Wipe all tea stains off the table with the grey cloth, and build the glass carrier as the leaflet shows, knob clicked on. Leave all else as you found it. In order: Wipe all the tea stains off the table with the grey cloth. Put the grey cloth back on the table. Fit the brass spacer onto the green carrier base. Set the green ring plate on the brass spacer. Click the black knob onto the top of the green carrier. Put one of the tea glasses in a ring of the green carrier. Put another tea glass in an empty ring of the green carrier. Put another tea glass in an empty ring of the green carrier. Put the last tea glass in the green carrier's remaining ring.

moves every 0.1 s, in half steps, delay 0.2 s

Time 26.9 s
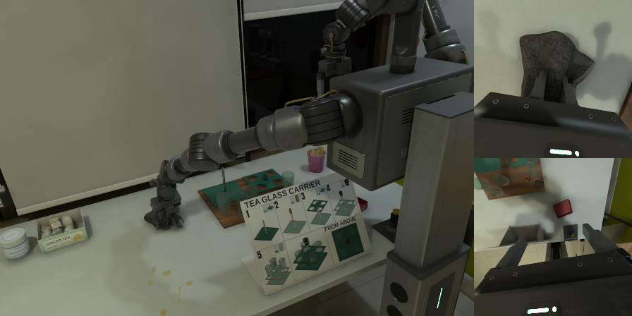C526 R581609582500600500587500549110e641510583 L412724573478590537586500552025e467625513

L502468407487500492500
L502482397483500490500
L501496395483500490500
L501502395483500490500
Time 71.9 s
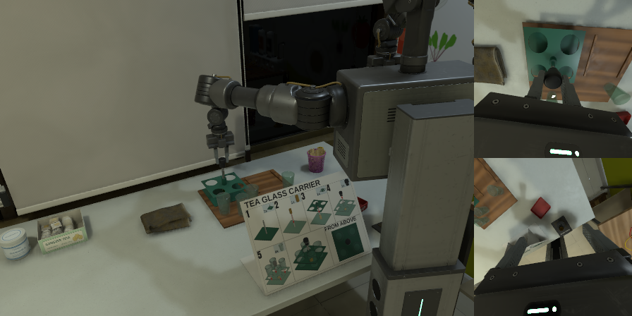C526 R624609582500600500600500506110e679510558 L473687615500600500597500525032e473591560

L500510500
L500510500
L502510499
L502510499
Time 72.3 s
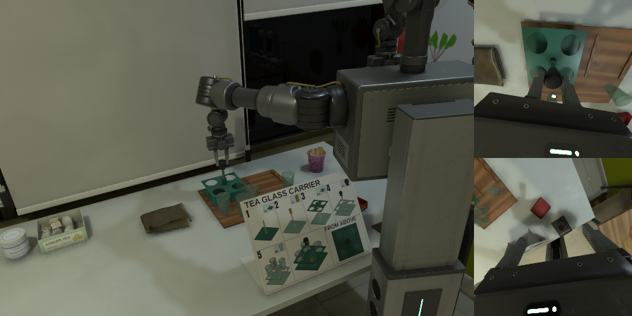C526 R624609582500600500600500506110e679510558 L472689615500600500597500525032e474593561

L500510500
L500512500
L500514500
L500518500
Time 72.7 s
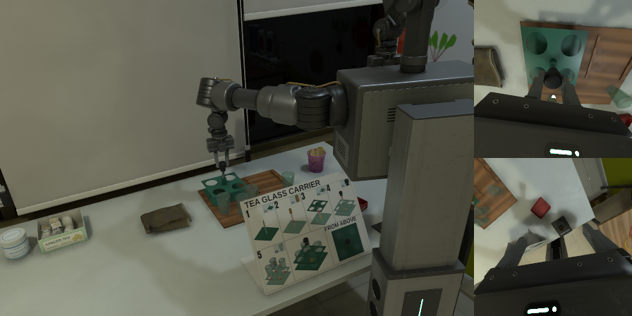C526 R624609582500600500600500506110e679510558 L472691615500600500597500525032e474594561

L500524500
L500528500
L502528499
hold
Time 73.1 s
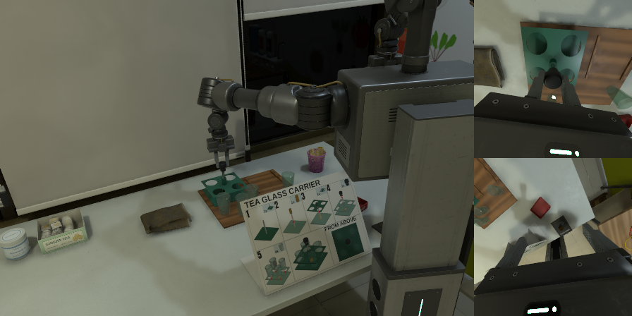C526 R625609582500600500600500506110e679510558 L472692615500600500597500525032e475594561

L502528499499500498500
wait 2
L499520498
L499514498499500498526
L499512498
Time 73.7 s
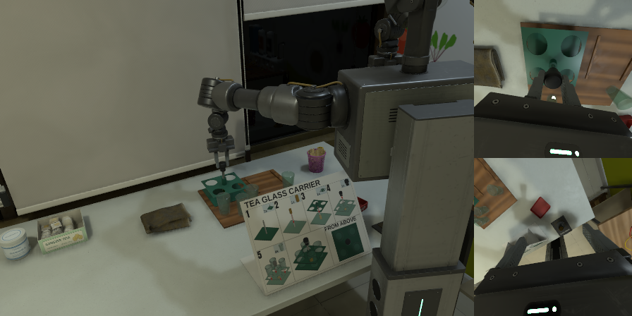C526 R625609582500600500600500506110e679510558 L472692616499600501597500525032e475594561

hold
hold
hold
hold
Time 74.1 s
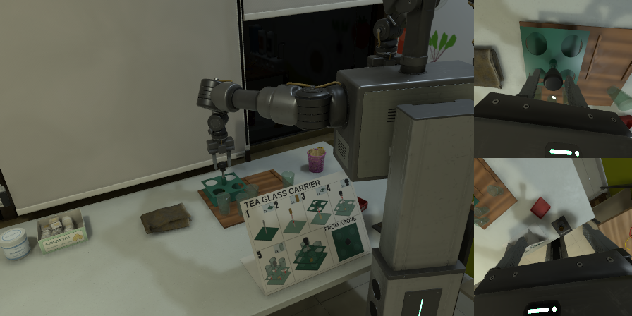C526 R625609582500600500600500506110e679510558 L472693615500600500597500525049e474595561

hold
hold
hold
hold
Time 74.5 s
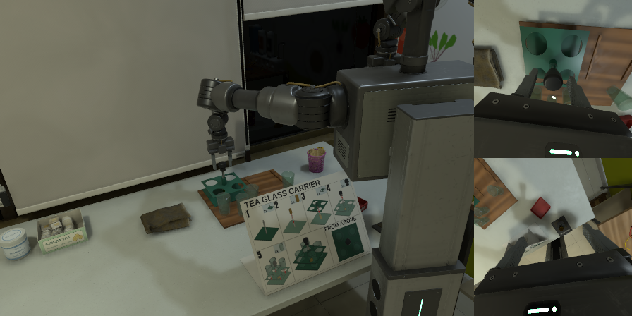C526 R625609582500600500600500506110e679510558 L472693615500600500597500525058e474595561

hold
L502470499
L504446495500498500520
L516450474500494500500
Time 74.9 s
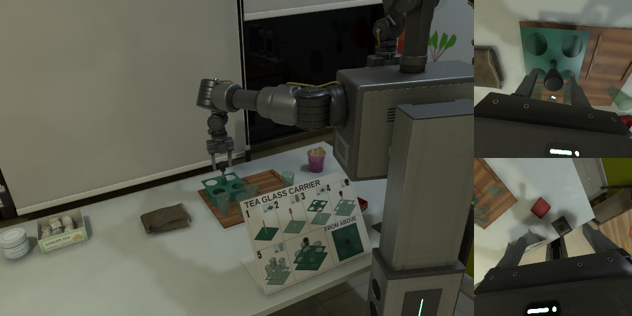C526 R624609583500600500600500506110e679510558 L472693615500600500597500525058e474595561

L527474448500490500500
L534506429500486500500
L531532421500484500500
L517546415499484498500e467514445
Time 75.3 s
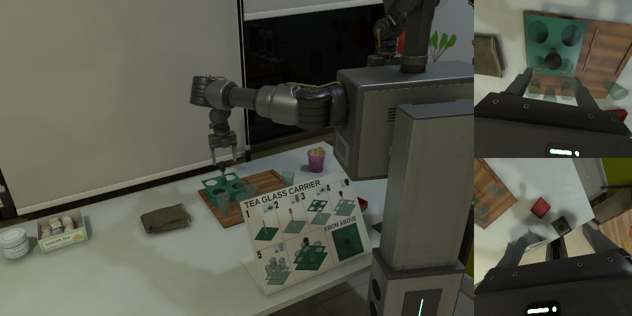C526 R625609583500600500600500506110e679510558 L475684610500600500596500529078e469590555

L502548414499484498500e468518442
L484544416500484500500e469516437
L471542418500484500500
L470536431500486500500
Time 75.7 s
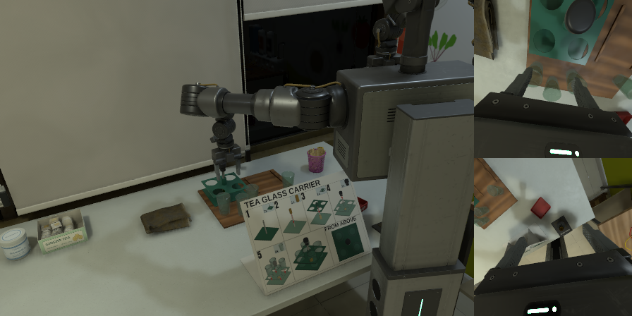C526 R624610583500600500600500506110e679510558 L479694591500600500591500541078e462593543

L477528448499490498500
L488514475
L496504491500498500500
L500500500
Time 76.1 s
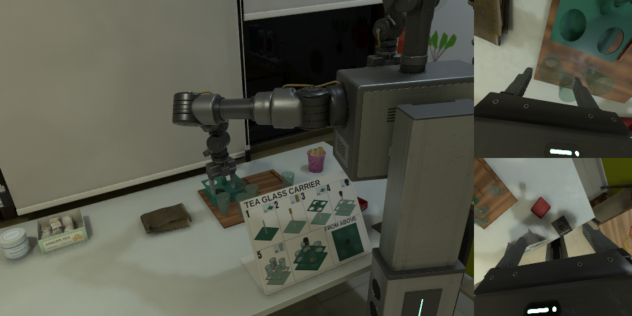C526 R624609582500600500600500506110e679509558 L473700578500600500587500549078e457596531

hold
hold
hold
L500518500
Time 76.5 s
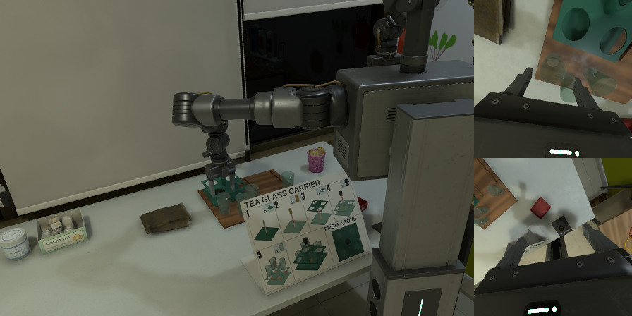C526 R625609582500600500600500506110e679509558 L473701577500600500587500550078e457596530

L499536503
L498540501
L501534502
L500522500500502500500
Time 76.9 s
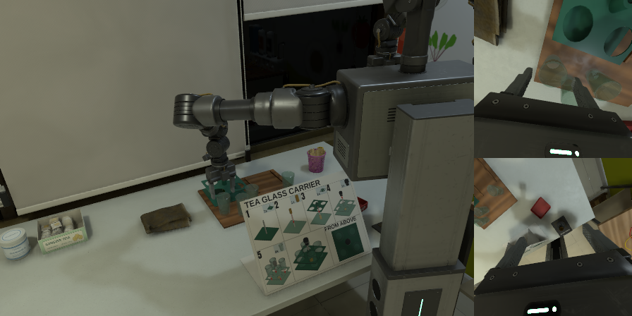C526 R624609582500600500600500506110e679509558 L473705578500600500587500550078e457598531

hold
hold
hold
L501498502500500500473
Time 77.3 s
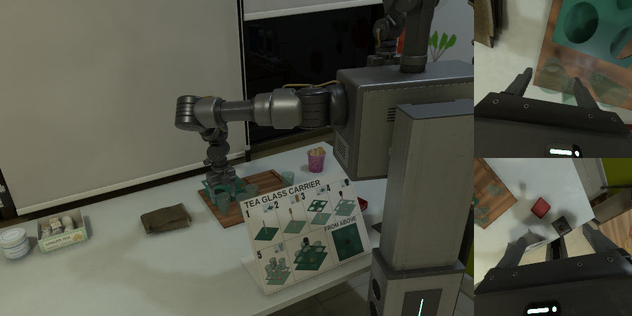C526 R624609582500600500600500506110e679509558 L473709577500600500587500549078e458600533

hold
L500500500
hold
hold
hold
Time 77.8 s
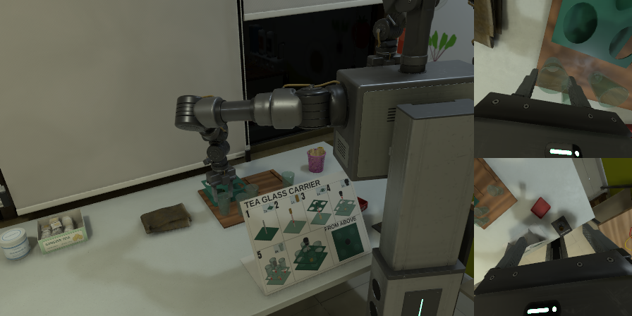C526 R624609582500600500600500506110e679509558 L473709578500600500587500549057e458600533

L500500500500500500494
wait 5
L502472499
L498442501
L491424508
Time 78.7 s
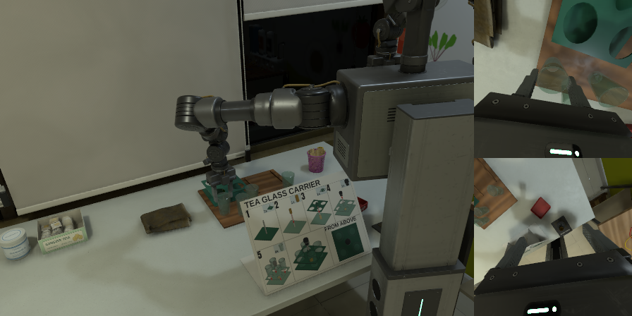C526 R624609582500600500600500506110e679509558 L473709578500600500587500549056e458600533

L482422520
L465434541
L448448562498498501500
L443458576e521478556
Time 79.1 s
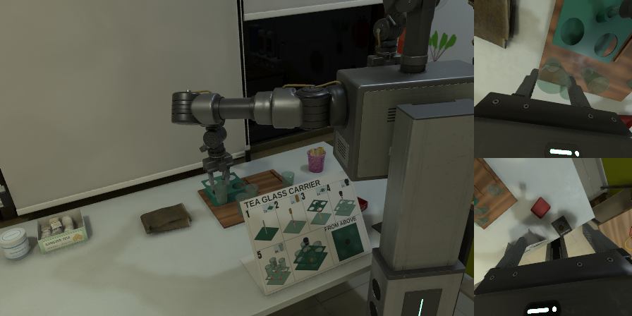C526 R624609582500600500600500506110e679509558 L470693580500600500587500549056e456595529

L447462582
L462464586
L479464590
L494468594
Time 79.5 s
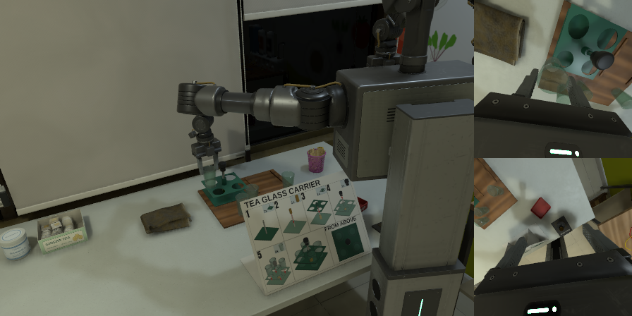C526 R624609583500600500600500506110e679510558 L460686594501600499587500549056e460590539

L502480595
L506520576
L503558554
L499570527
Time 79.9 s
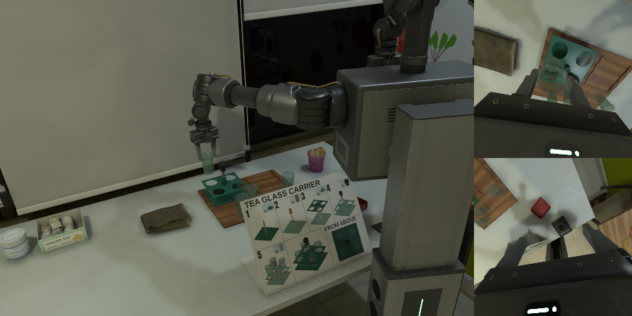C526 R624609582500600500600500506110e679510558 L457680616501600499587500549056e472589559

L498560508
L498534497
hold
hold
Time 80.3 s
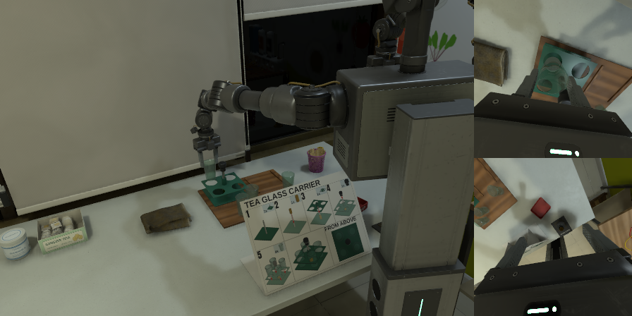C526 R624609583500600500600500506110e679510558 L458693621500600499587500549056e483600569

hold
hold
hold
hold
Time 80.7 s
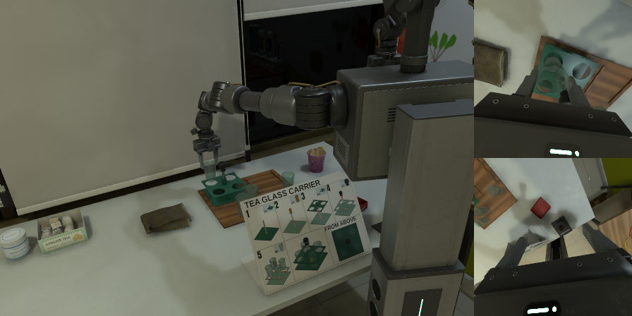C526 R624609582500600500600500506110e679510558 L458693621500600500587500549056e483600569

hold
L500520500
L501544502501500502500
L501554502
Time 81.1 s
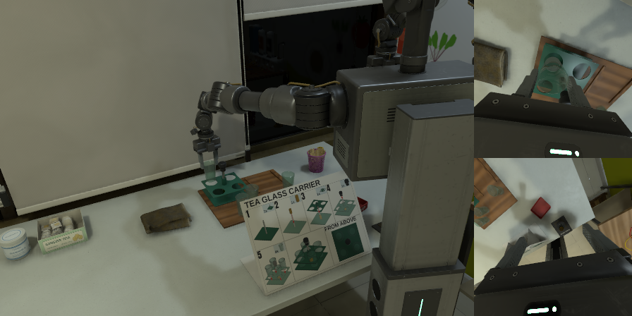C526 R624609582500600500600500506110e679510558 L457693621500600500587500550056e483600569

L499548503
L498538501502500499500
L500528500
L502514499
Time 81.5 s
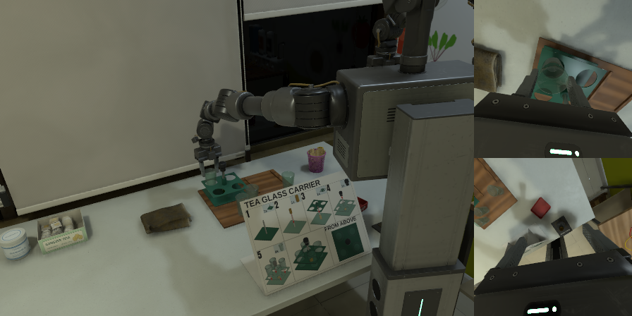C526 R624609583500600500600500506110e679510558 L457704621500600500587500549056e487608571

L503504501500500500518
hold
hold
hold
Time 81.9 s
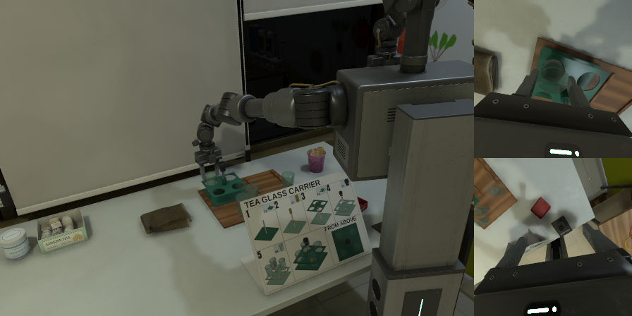C526 R624609582500600500600500506110e679510558 L458707621500600500587500550060e489612572

hold
hold
L499468498
L500438500
L500416500
